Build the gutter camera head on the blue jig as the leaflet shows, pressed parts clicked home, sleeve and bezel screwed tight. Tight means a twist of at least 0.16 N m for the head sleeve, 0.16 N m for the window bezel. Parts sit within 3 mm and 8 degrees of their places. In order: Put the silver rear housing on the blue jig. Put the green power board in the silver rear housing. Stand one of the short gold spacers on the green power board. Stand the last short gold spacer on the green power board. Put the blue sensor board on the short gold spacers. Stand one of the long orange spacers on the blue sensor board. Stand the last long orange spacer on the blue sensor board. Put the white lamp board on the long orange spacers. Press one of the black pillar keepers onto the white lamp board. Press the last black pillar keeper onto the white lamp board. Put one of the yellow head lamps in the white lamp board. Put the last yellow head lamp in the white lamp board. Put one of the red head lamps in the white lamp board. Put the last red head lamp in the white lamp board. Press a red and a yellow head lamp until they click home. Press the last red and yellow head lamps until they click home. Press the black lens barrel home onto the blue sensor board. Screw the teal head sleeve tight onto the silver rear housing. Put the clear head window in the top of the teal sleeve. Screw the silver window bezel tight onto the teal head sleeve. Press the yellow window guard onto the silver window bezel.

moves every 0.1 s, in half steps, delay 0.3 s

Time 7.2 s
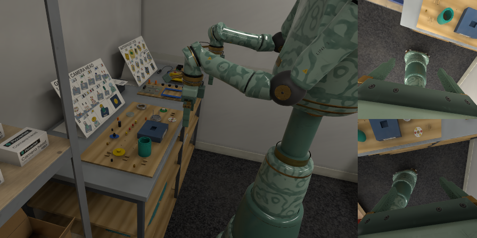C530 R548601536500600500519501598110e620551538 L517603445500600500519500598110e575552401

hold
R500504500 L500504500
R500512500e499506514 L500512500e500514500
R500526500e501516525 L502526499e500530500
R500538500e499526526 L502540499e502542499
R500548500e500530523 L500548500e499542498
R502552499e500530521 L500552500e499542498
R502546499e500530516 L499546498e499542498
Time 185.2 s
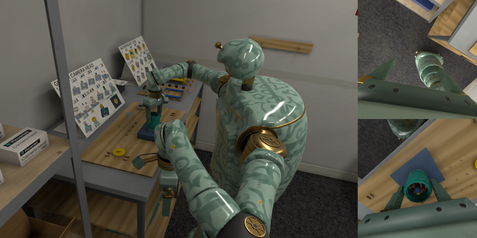C530 R482653520500600500448500415067e525604578 L503638382500600500499500600110e536593319

R500500500500418500500
R502500499500460500500
hold
hold
R500498500500502500481
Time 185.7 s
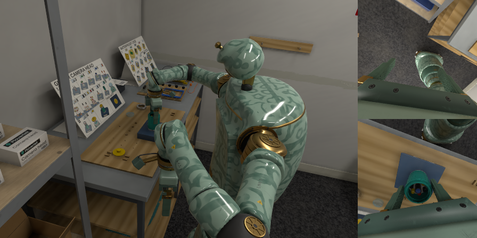C530 R482653520500600500534500406067e525608577 L503638382500600500499500600110e536593319

hold
hold
hold
hold
hold
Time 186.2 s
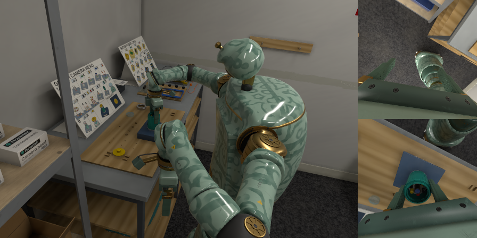C530 R482653520500600500538500408058e525608577 L503638382500600500499500600110e536593319

R501500502500544500500
R501500502500588500500
R501500502501606502500
R499500503503608501500
R499502503502608499500
R499502503501608502500
R499502503501608502500
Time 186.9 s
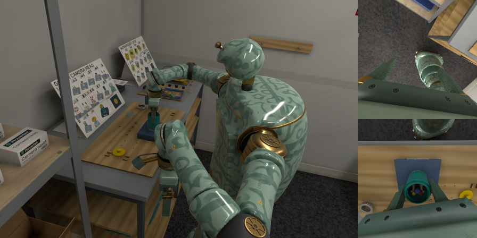C530 R482653520500600500488500401058e526606578 L503638382500600500499500600110e536593319

R499502503503608501500
R499502503503608501500
R500502504503608501500
R500502504501608502500
R500502504503608501500
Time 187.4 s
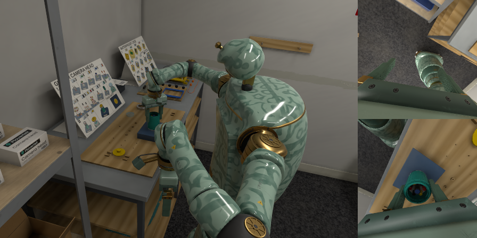C530 R482653519500600499410500456058e525602578 L503638382500600500499500600110e536593319

R500502504503608501500
R502502503503608501500
R502502503503608501500
R502502503503608501500
R502502503503608501500
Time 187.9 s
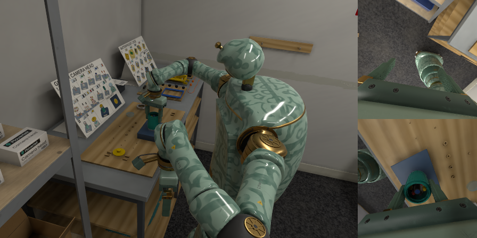C530 R482653519500600499415501552058e525599578 L503638382500600500499500600110e536593319

R502502503502608499500
R502502503502608499500
R504502502502602499500
R504502502503564501500
R504502502504524500500
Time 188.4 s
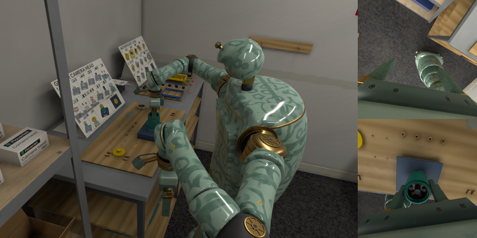C530 R482653519500600499497501600058e526596578 L503638382500600500499500600110e536593319

hold
R504502502502502499500
hold
hold
R504502502503506498500e496490498
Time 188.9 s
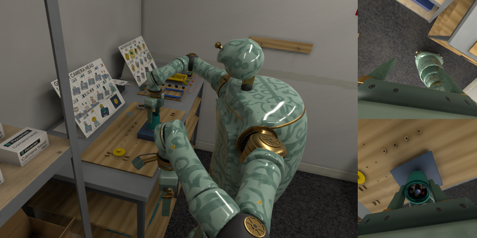C530 R482653519499600499544501590058e526594578 L502638382500600500499500600110e536593319

R504502502503512498500
R504502502502510499500
hold
hold
R504502502503508498500
R504502502503514498500
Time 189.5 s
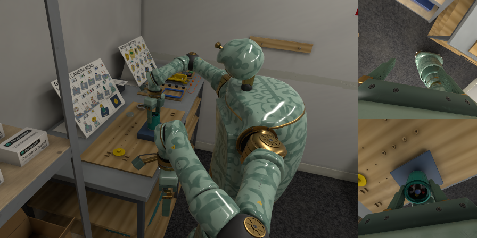C530 R482653519499600499549501587058e526593578 L502638382500600500499500600110e536593319

hold
hold
R504500502502506499510
R504498502502506499509
R501484502
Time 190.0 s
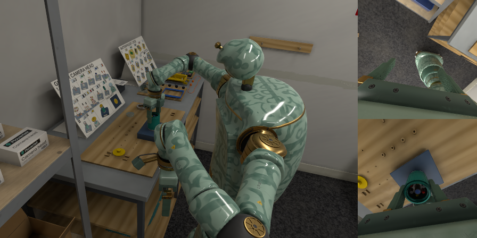C530 R482653519499600499553501585058e526593578 L502638382500600500499500600110e536593319

R498468501
R497440502
R490424510500496500500
R468454537500488500500
R445502564501480497497
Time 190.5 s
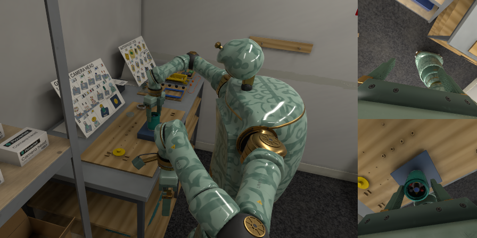C530 R482650520500600500555500584067e526591578 L502638382500600500499500600110e536593319

R435536579501476497500
R435548579500474500500
R437550578501474502500
R434550577501476502497
R434552577501476502500
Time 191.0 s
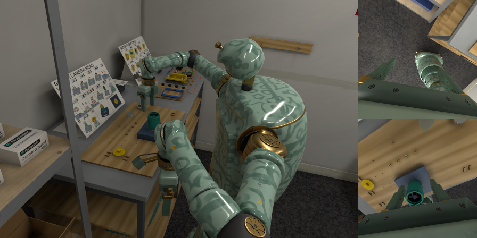C530 R472643531501600500544500590064e527590578 L502638382500600500499500600110e536593319

R434554577501474502500
R437552575501476502500
R442548568501478502500
R461544548504484502500
R482538524502492503500
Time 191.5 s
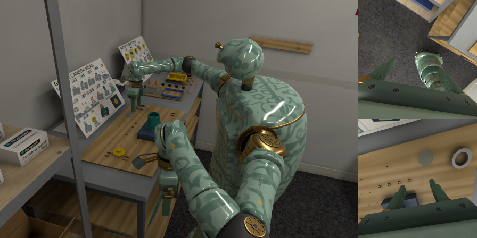C530 R454657552501600499522500598061e522598576 L502638382500600500499500600110e536593319

R493524508
hold
hold
hold
hold
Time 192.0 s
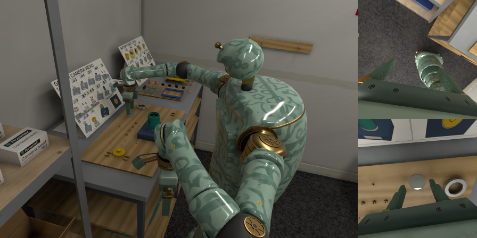C530 R445667562501600500511500599061e517604572 L503638382500600500499500600110e536593319

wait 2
R503506501
R503512501
R502518499
R500518500
R500512500
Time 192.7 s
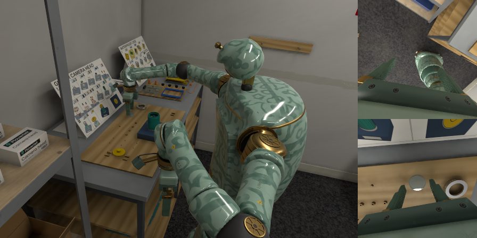C530 R445668562500600500511500599061e517604572 L503638382500600500499500600110e536593319

hold
hold
R502498499500498500478
hold
R501500502500500500500
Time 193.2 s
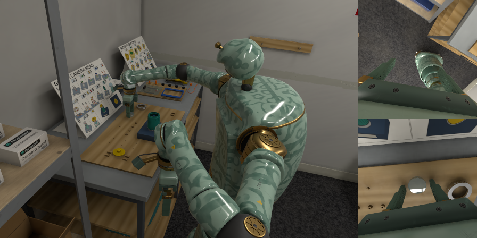C530 R445671562500600500511500599061e517605571 L503638382500600500499500600110e536593319

hold
hold
hold
R502486499
R502468496500498500500
R511442487500488500500
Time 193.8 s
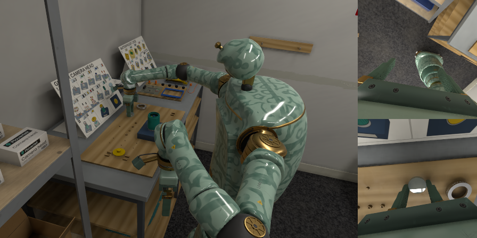C530 R445671562500600500510500599045e517605571 L503638382500600500499500600110e536593319

R523426473500476500500
R543426450500458500500
R557436435499444498500e531470521
R565444425499436498500
R566448423499432498500
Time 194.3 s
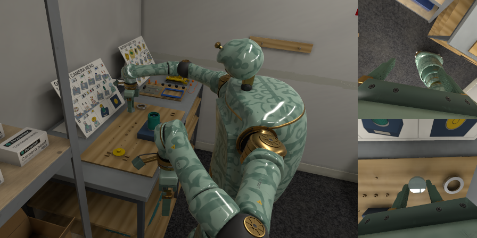C530 R448661560500600500502500600045e519601574 L502638382500600500499500600110e536593319

R566450423499432498500
R566448423500432496500
R568448422500432496500
R566452423499432498500
R564470426499436498500
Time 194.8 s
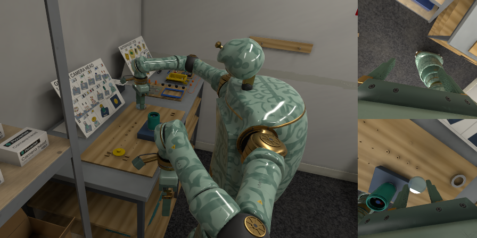C530 R464646541499600501447499585045e526595578 L503638382500600500499500600110e536593319

R555494436499444498500
R535518457499464498500
R515532482499484498500
R504524495
hold
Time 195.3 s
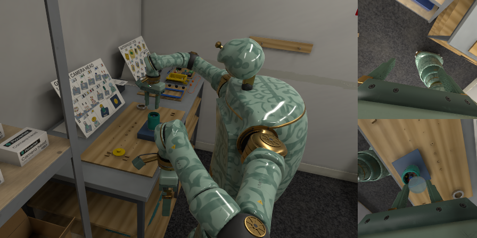C530 R480637522500600501409499542045e525592577 L503638382500600500499500600110e536593319

R502500499
hold
hold
hold
hold
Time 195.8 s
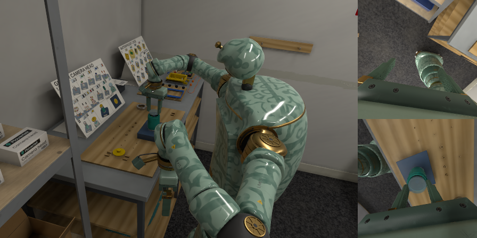C530 R482641519500600501407500536045e525594577 L503638382500600500499500600110e536593319

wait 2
R501504502
R501506502502500499500
R500508500
R500510500
R500510500
R502506499
R502502499
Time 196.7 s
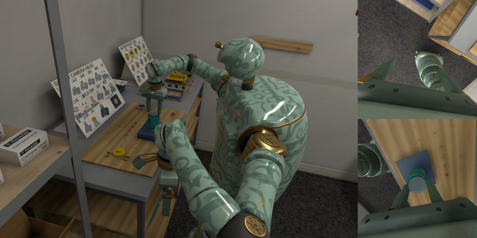C530 R482643519501600501407500536045e524595577 L503638382500600500499500600110e536593319

R502500499500500500510
hold
hold
R501500502
hold
